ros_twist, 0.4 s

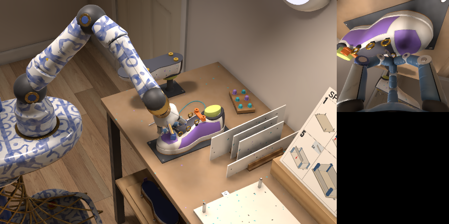R 496 -230 89, 43 32 -84, -74 66 -13, 0, tips 0 -9 132, 11 5 132, -3 2 133. Base. Camera -128 -1460 1313, 34 69 -65, 90 -43 2

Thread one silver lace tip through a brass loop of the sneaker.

twist: {linear: {x: 0.012, y: -0.007, z: -0.017}, angular: {x: 0.19, y: 0.11, z: -0.25}}
gripper: {position: 0.000}
thumb: {thumb_x: 0.000, thumb_y: 0.000, thumb_z: 0.000}
index: {index_x: 0.000, index_y: 0.000, index_z: 0.000}
middle: {middle_x: 0.000, middle_y: 0.000, middle_z: 0.000}
cmd_vel: {linear: {x: 0.000, y: 0.000}, angular: {z: 0.000}}
